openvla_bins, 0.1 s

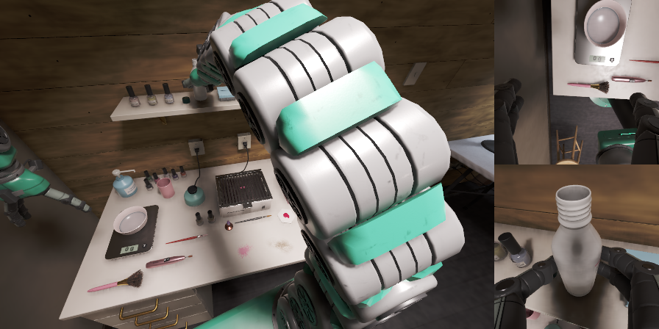R -174 -288 665, -43 -17 89, 87 -33 36, 38, tips 0 -27 145, 12 27 146, -12 29 147. L -523 133 504, 0 74 67, 97 -15 17, 126, tips 0 75 145, 12 -74 147, -12 -74 147. Camera 1498, 0 -74 -67

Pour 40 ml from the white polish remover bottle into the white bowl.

131 137 117 128 128 128 47 128 128 128 128 128 128 128 128 128 128 128 128 128 128 128 255 128 128 128 128 128 128 128 128 128
